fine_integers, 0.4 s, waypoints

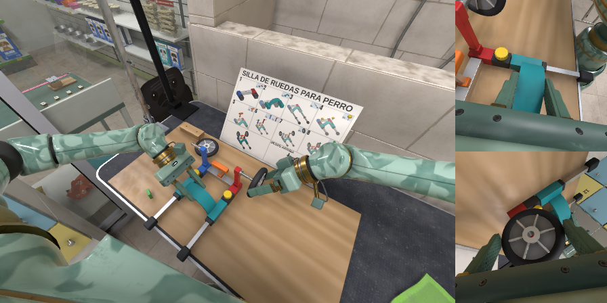R 426 43 122, -16 71 -69, -88 21 42, 98. L 347 218 89, -19 -74 -65, -97 25 0, 39. Base. Head 22 50. Camera 134 29 599, 59 24 -77, 38 -93 0
42631,4347,12188,-14657,22142,10636,9766,34748,21803,8871,14492,-18761,6734,3946,0,0,0,3853,8759

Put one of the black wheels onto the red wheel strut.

42846,5214,12204,-14657,22136,10646,8782,34735,21800,8905,14489,-18761,6740,2945,-11,0,-2,3824,8761
